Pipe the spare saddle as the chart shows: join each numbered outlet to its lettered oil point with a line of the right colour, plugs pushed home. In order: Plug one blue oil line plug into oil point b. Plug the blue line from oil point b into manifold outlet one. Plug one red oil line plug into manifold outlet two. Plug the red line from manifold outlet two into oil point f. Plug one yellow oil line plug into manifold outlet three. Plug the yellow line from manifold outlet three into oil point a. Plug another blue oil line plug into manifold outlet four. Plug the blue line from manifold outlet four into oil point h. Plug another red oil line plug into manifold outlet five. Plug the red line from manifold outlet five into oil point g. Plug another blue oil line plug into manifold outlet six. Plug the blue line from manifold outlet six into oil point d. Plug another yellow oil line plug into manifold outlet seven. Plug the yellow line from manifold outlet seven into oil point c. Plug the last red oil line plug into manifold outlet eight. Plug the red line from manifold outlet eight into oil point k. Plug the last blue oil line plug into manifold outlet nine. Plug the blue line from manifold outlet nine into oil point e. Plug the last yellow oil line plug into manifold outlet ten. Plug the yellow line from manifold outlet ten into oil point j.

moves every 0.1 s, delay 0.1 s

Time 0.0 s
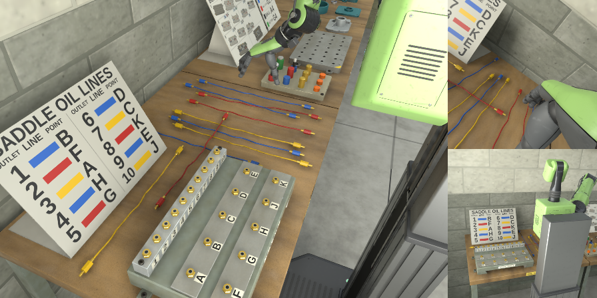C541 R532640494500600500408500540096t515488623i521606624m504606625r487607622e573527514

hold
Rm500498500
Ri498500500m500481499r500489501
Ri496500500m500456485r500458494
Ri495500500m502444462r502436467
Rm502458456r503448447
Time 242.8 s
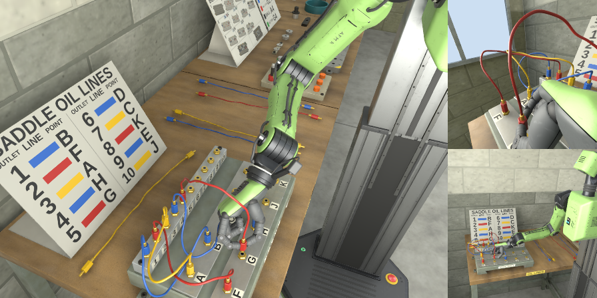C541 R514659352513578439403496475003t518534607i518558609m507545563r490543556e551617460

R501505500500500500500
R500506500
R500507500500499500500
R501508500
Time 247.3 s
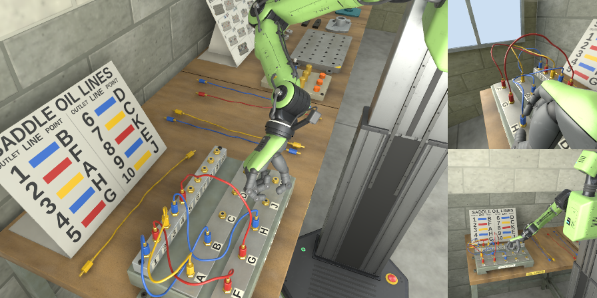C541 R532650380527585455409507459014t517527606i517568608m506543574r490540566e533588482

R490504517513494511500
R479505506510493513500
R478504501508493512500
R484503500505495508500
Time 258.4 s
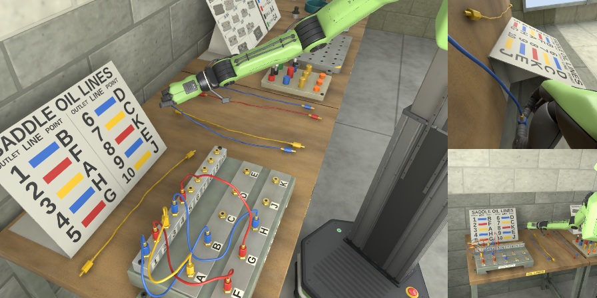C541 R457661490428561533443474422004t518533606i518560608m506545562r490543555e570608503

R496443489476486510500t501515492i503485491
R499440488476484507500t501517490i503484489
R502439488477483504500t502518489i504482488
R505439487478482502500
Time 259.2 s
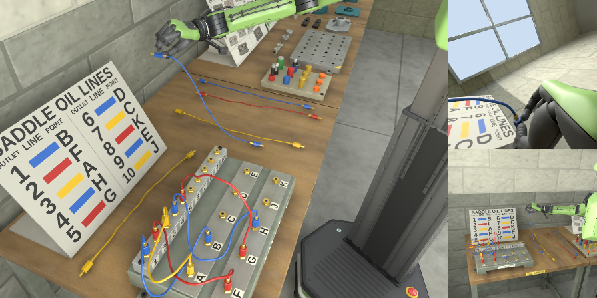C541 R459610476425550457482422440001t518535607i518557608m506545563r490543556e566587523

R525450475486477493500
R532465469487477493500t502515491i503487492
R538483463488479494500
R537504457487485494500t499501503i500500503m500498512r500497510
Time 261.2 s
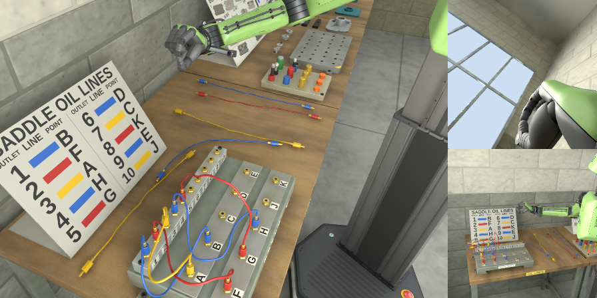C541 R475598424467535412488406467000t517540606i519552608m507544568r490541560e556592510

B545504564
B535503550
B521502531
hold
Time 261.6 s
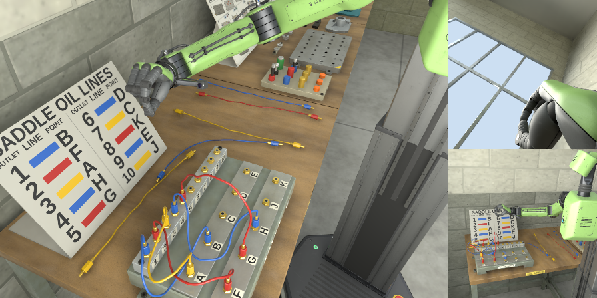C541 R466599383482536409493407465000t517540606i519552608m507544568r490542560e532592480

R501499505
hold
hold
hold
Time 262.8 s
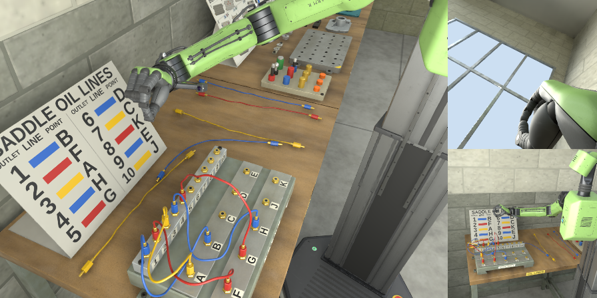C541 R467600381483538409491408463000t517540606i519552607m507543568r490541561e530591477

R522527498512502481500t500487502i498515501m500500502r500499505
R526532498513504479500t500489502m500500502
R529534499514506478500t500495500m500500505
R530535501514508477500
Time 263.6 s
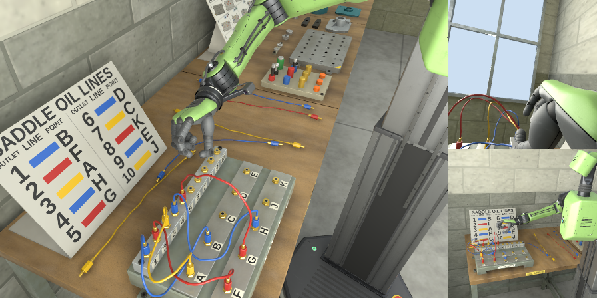C541 R491628383502572431434450445014t517526606i517567608m507543575r490540566e536584491

R526527516510518480500
R524525519509519481500
R523523522508521482500
R522521524507522483500
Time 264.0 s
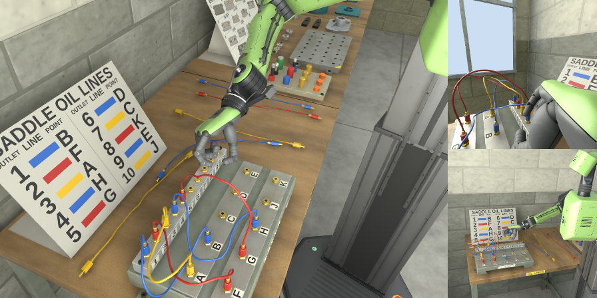C541 R502640391507580440410479462014t517526606i517567608m507543575r490540566e541584496

R522520525506522485500
R522518527506523486500
R521516529506524486500
R521515530505524487500
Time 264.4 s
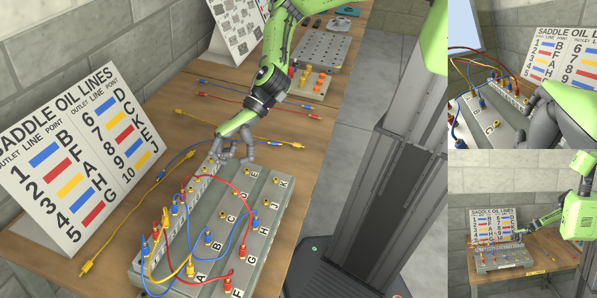C541 R511648402506583445400503494014t517526606i517567608m507543575r490540566e548587499

R521515531505525488500
R521514532505526489500
R522513532505526489500
R522513532505526490500
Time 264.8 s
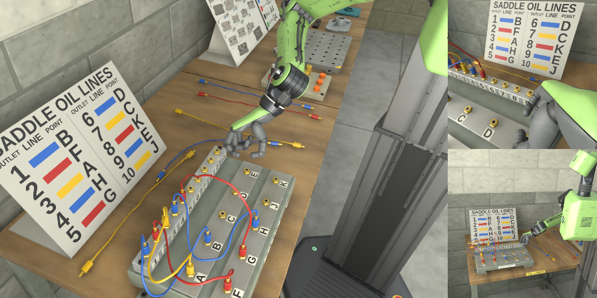C541 R519655416501586449407520532014t517526606i517567608m507543575r490540566e557590502

R522514532505526491500
R522514531505526492500
R522514531505526493500
R522514530505527493500
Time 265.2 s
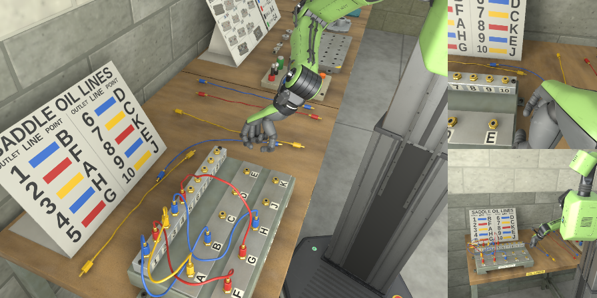C541 R528660429493590456430527566014t517526606i517567608m507543575r490540566e567594503

R522515529506527494500
R522515529507527494500
R523515529508527495500
R523515528509527496500
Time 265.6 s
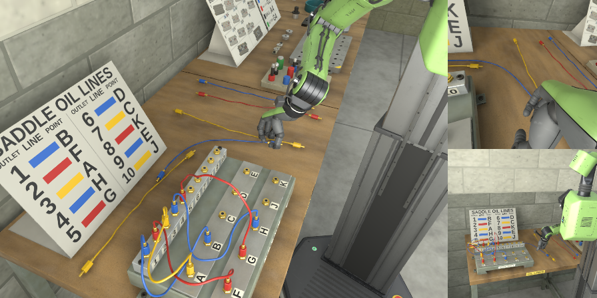C541 R537667443486594469465524590014t517526606i517567608m507543575r490540566e578599502

R524515528510527496500
R524514526510525497500
R522512523510522498500
R519510520510519498500
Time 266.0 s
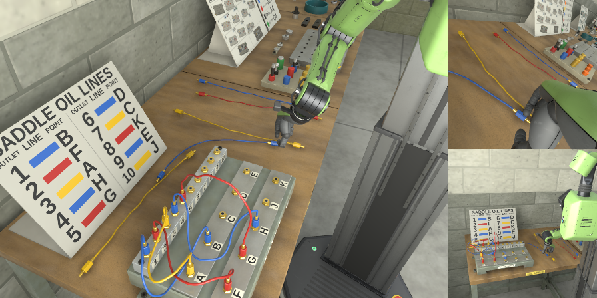C541 R547673456482598489502512599014t517526606i517567608m507543575r490540566e588604498

R516508516508515499500
R511505510506509499500
R505502505503504499500
R501501501
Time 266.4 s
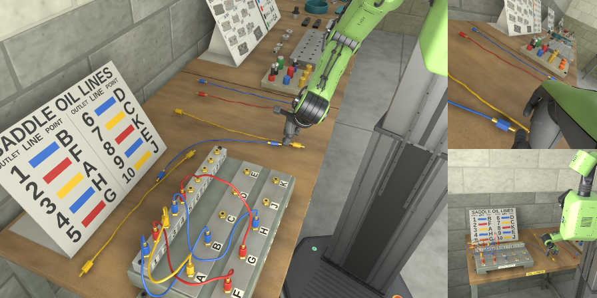C541 R553676462483598502521501598014t517526606i517567608m507543575r490540566e592607495

hold
hold
R491503500501499501500
R483506501502499502500
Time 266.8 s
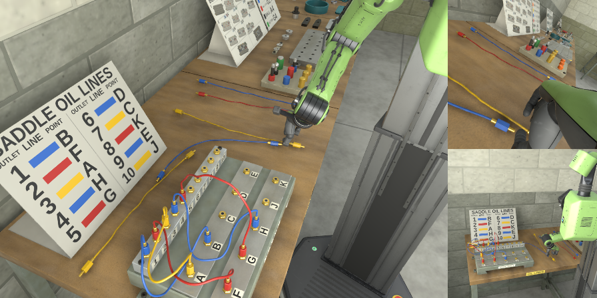C541 R553676462483598503521501598014t517526606i517567608m507543575r490540566e592607494

R481511501
R483515502501499501500
R490516502500499500500
R498514501499500499500
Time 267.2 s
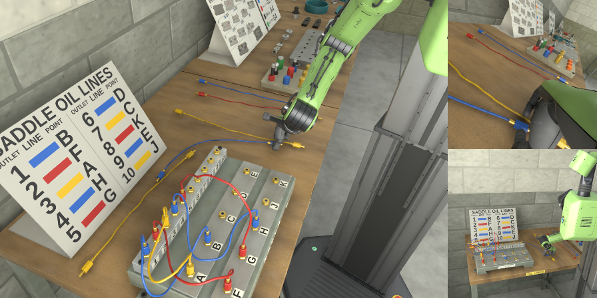C541 R545681463481598505520499598014t517526606i517567608m507543575r490540566e587610492

R501508499
hold
Ri499501502
hold
Rt500504500i499502502
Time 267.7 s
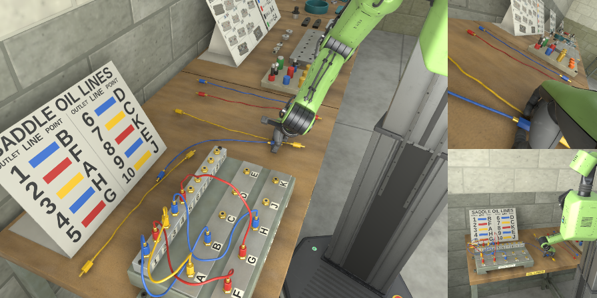C541 R545684463482598504520499598014t517526606i518567606m507543575r490540566e587611491

Rt500505500
hold
hold
Rt500502500
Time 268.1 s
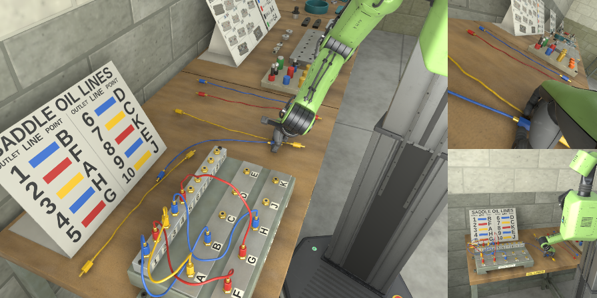C541 R545684463482598504520499598010t517530606i518568606m507543575r490540566e587611491

hold
Rt500498499i499500501m500500499
Rt501500499i500498501m500500498r500500499
Rt500503498i500495500m500500497r500500497
Rt500504498m500500497
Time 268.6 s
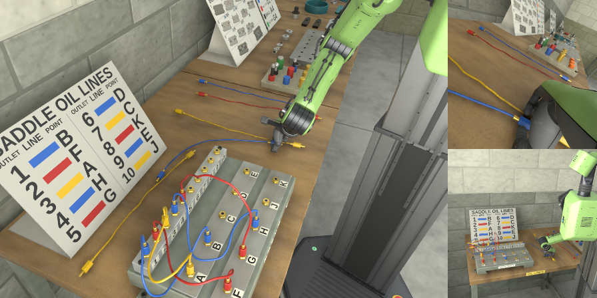C541 R545684463482598504520499598010t517531606i518567606m507544574r490540566e587611491

Rt500502501i499503502m500500502r500500501
Rt500501502
hold
Rt500501501r500500501
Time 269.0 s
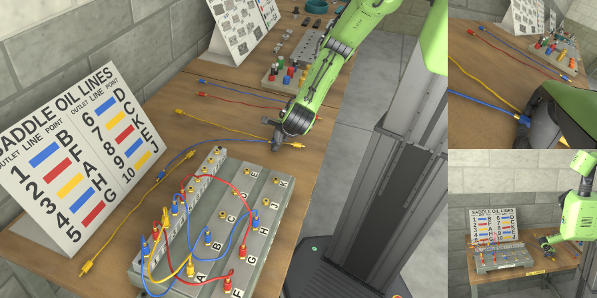C541 R545684463482598504520500598006t517534606i518566605m507543574r490540565e587611491

Rt500501500
Rt500501500
hold
Rt500501500
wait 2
Rt500497500i500501502
Rt500500498i500498501m500500498r500500498
Rt500503497i500496500m500500497r500500497
Rm500500497
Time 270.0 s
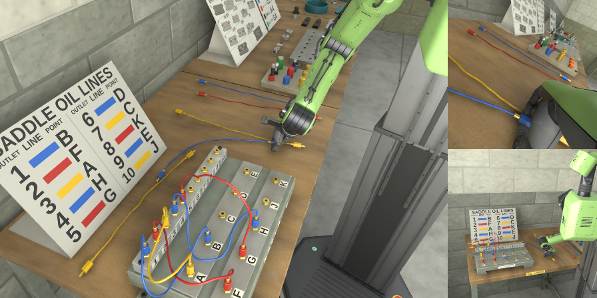C541 R545684463482598504520500598005t518535605i518566605m507544573r490540565e587611491

Rm500500497r500500497
Rm500500497r500500497
Rt501502500m500500497
Rt501499501i500500502m500500497r500501497
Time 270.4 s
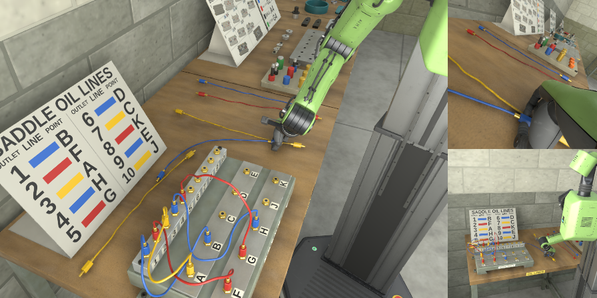C541 R545684463482598504520500598002t517537604i518565605m507544569r490540561e587611491

Ri500499502m500500497
hold
Rt500501500i500498501r500501499
Rt500502499m500501499
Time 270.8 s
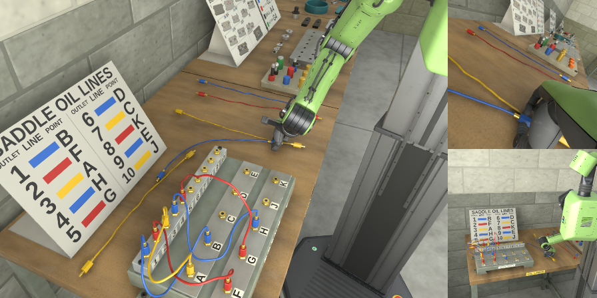C541 R546684463482598504520500598003t518536605i518565605m507544566r490541559e587611491

Rt500503499i500497500m500501498r500501499
Rt500503499r500501498
Rt500501500i500499501r500500499
Rm500500501r500500501
Rr500499502
Rm500499502
hold
Rr500500501
Rm500500501
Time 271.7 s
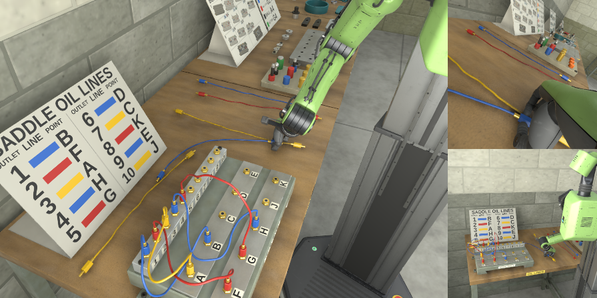C541 R546684463482598504520500598002t518537605i518565605m507544566r490542559e587611491

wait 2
Rt499498501i499500502m500500502r500499502
Rt499493502i499502502m500500505r500499504
Rt499490502i499503503m500500506r500499505
Rt499491502m500500505r500499505
Rt500493501i499503503
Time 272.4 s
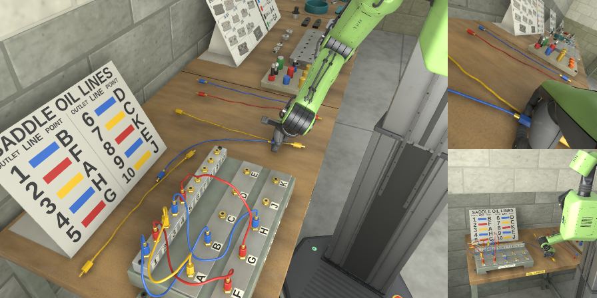C541 R545684463482598504520500598009t517530606i518565605m507544572r490541564e587611491

R500501500t500495500i499503503
R500495500500500501500t500496500i499504503
R500487501501499501500t500498500i499504504
R500479501502499502500t500501500
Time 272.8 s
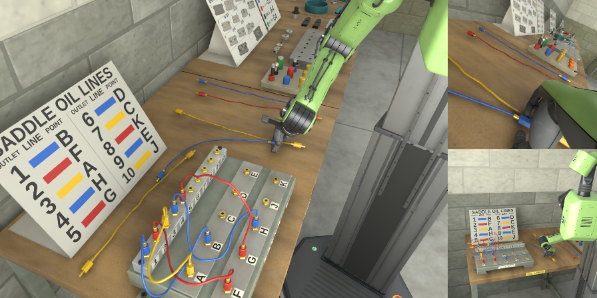C541 R545682463481598504520500598016t517524606i517568608m507544574r490540566e587610491

R500474500502499502500t500502500i500499499
R500474500500498503500
R500477500499497504500
R500486500
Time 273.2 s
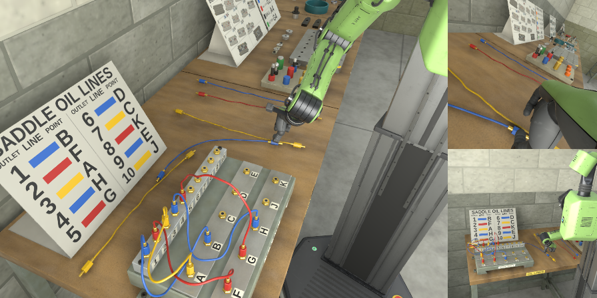C541 R545672463477597505517499598015t517526606i517568608m507544574r490540566e586607495

hold
hold
hold
R508507499499502498500
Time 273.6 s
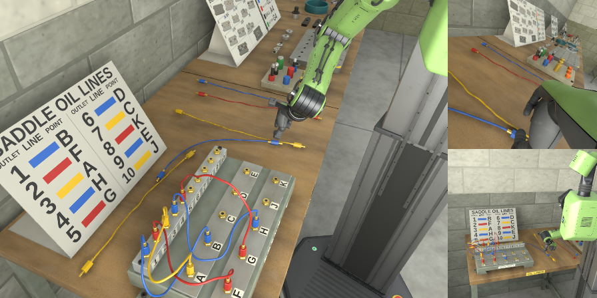C541 R545669463476597504516500599015t517526606i517568608m507544574r490540566e585605497

R517514498498504496500
R519515498498504496500
R517513498498504496500
R510508499
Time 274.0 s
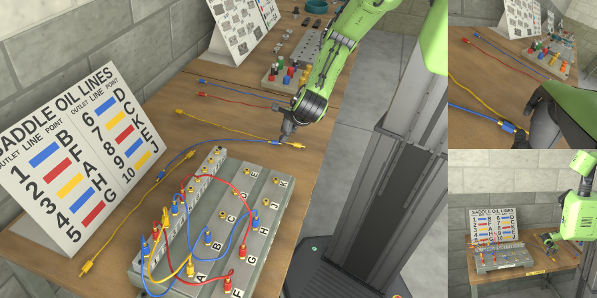C541 R551674462481598503521501598015t517526606i517568608m507544574r490540566e590607495

hold
R501501500
hold
R499500500
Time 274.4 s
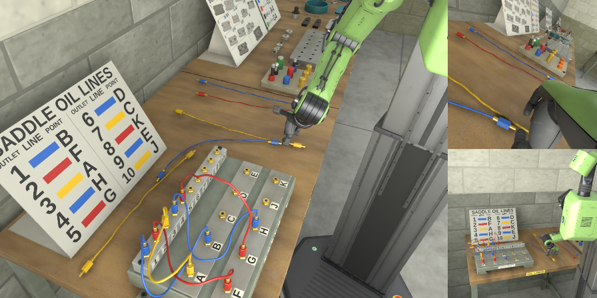C541 R553676462482598503523501597015t517526606i517568608m507544574r490540566e592607494

R492503502501499501500
R484506503502499502500
R482511504502499502500
R484515504501499501500
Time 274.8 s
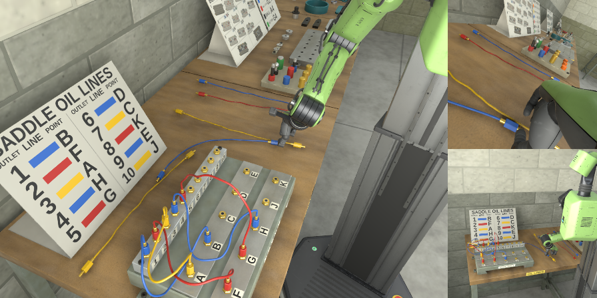C541 R549678463480598504522500598015t517526606i517568608m507544574r490540566e590608494

R491516503500499500500
R498513501499500499500
R501508500
hold
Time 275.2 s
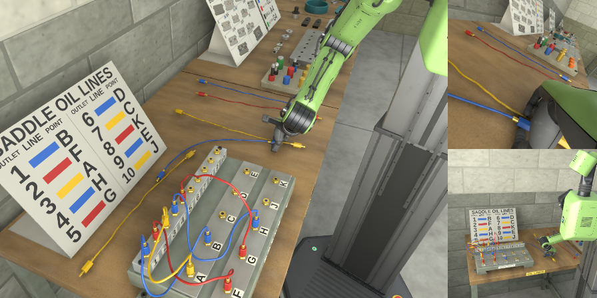C541 R546684464480598504521500598014t518526606i517568607m507544574r490540566e588610492

Rt499500500i500498500
Rt499502499i500496499m500500498r500501498
Rt499505499i501494498m500500497r500500497
Ri501495498m500500497
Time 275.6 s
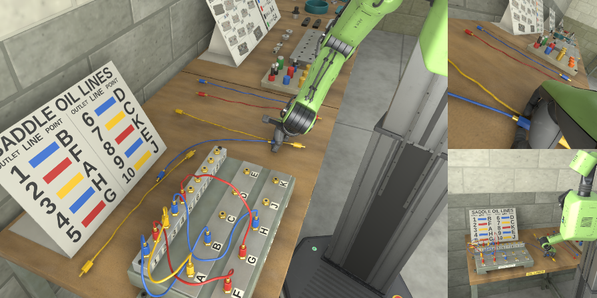C541 R546684464481598504521500598012t518527605i518566607m507544573r490540565e588610492

Rt500505499i501496499m500500497r500500497
R500501501t500504500i500497500m500500497r500500497
Rt500504500i500497500m500500497
Ri500496500m500500497r500500497
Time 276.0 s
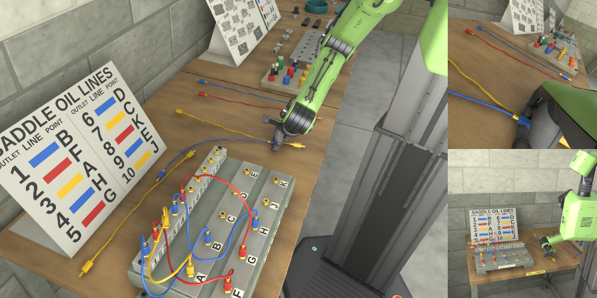C541 R546684464481598504521500598006t518532604i518562606m507544569r490540561e588610492

Rt500504500m500500497
Rt500505499i500495499m500500497r500501497
Ri501495499m500500497
Rm500501498r500501498
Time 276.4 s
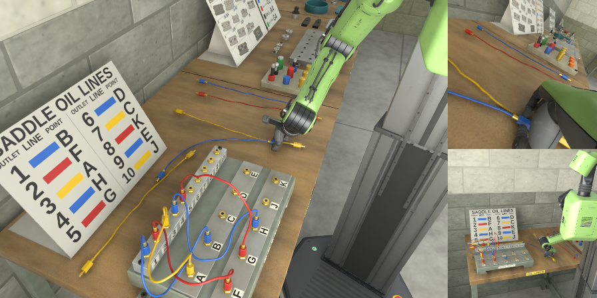C541 R546684464481598504521500598004t518533605i518561606m507544565r490541558e588610492

Rt500505499m500501498r500501498
Ri501495499
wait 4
R498499501500500500500
R496487502502499501500
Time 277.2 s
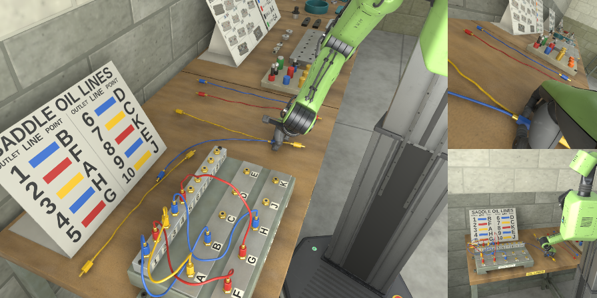C541 R546684464481598504521500598004t518533605i519561607m507545563r490542556e588610492

R494475501502497503500t501506498i501494497r500501500
R490475497496490504500t500504499i500495498
R486482492491482504500t500503499i500496498
R485488488488477503500t500502500i500497499m500500502r500500501
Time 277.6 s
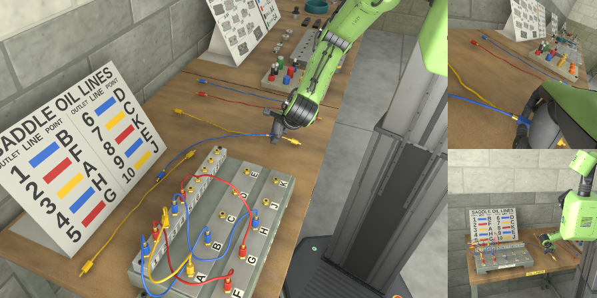C541 R543676464477597502514501599004t518534606i518561608m507545563r490543556e585606496

R486492486488474501500m500500503r500499502
R488495486490473500500i501496498r500499503
R490497486492473499500t500503499m500499502
R491498485494472498500
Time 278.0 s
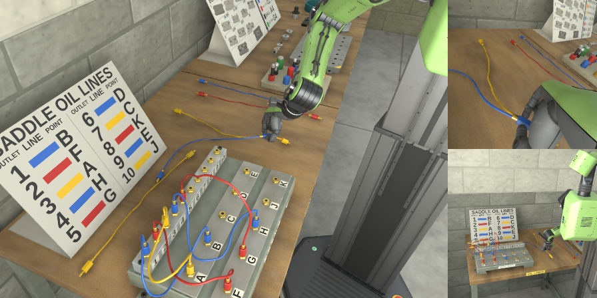C541 R537673457479595478478518596005t518533606i518561608m507545565r490542558e579595505

R492499486495471498500t501504498i501495497r500500499
R493500488497471498500m500500499
R494501489498471498500t501505498m500501498r500501498
R495501489499471498500t500505498i501494498
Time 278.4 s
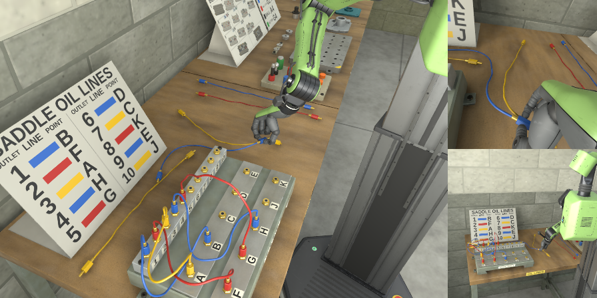C541 R534672451495594465441525577004t518533606i518561608m507544566r490542558e571586509

R496501490500472499500m500501498
R496502491500472499500r500500499
R496503492500471500500t500504499i501495498
R496504492500471500500t500503499i501497498m500500501r500500501
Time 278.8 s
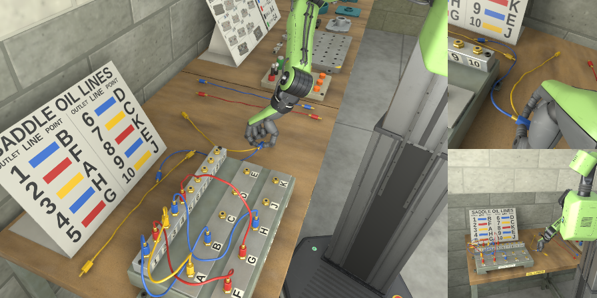C541 R533673447512593466415527546004t518534606i518560609m507545564r490543557e563579510

R497504493500471501500m500499502r500499502
R498504493500471502500
R498504494500472503500i500496498m500499502
R498504495499472503500
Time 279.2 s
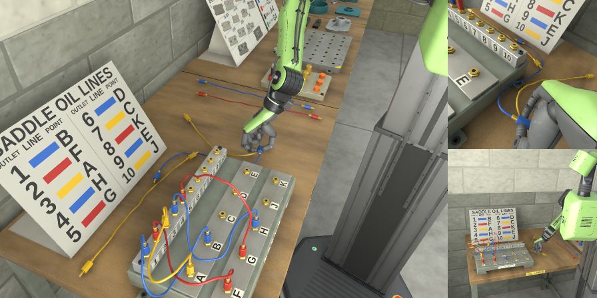C541 R532675444524594475404526505004t518534606i519561608m507544565r490542558e557575510

R498504497499472504500
R498505497498472505500
R498504498497472506500
R498503499497474506500r500500501
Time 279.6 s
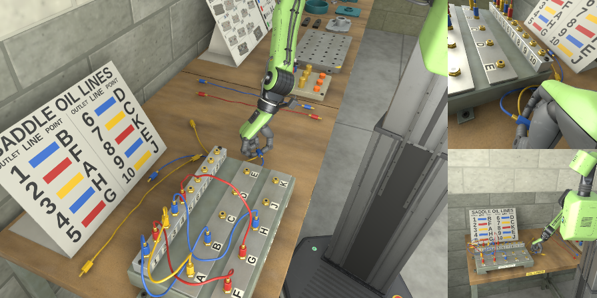C541 R532677443527595484409520465003t518534606i518561608m507544566r490542558e554573509

R499502499497477506500
R499502499497482506500
R499502500497487505500
R499504501497494504500
